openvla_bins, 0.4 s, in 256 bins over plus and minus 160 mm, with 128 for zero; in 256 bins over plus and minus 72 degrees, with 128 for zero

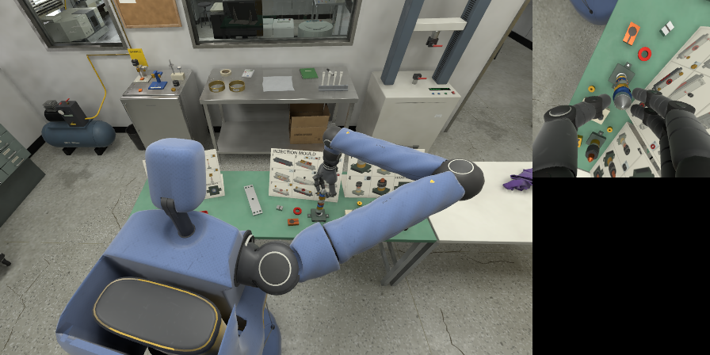R 295 68 1263, 4 66 75, -43 -67 61, 33, tips 0 -29 177, 15 27 179, -15 27 178. Base. Camera 2012, -3 -67 -74

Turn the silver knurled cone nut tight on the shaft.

129 128 129 125 80 74 56 128 128 128 128 128 128 128 128 128 128 128 128
